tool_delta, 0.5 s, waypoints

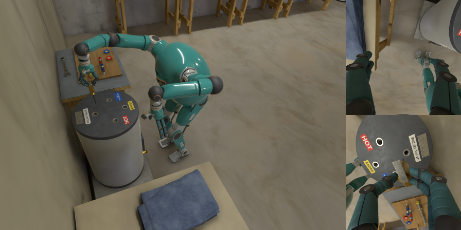R -476 946 1145, -1 100 0, -100 -1 -8, 20, tips 0 -19 144, 12 19 146, -12 18 146. L -55 972 833, 0 100 0, -52 0 85, 126, tips 0 75 145, 12 -74 147, -12 -74 147. Base. Camera 2001, 2 73 69, 100 -3 0

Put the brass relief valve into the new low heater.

R517519554499500501485t500527487i500475489m500476490 L500500500 B500500500
